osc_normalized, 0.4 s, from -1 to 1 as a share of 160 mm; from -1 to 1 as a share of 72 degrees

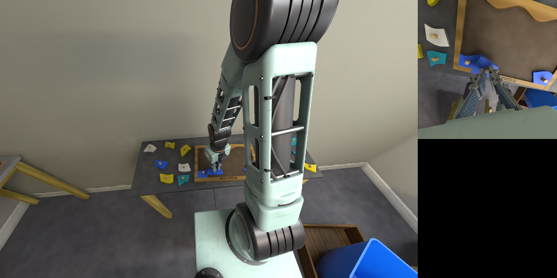R 327 60 89, 0 1 -100, 44 -90 -1, 11. Base. Camera -5 127 741, 62 -6 -78, -10 -99 0

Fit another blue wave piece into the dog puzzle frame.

[-0.011, -0.024, -0.092, 0.000, 0.000, 0.000, 0.90, 0.000, 0.000, 0.000]
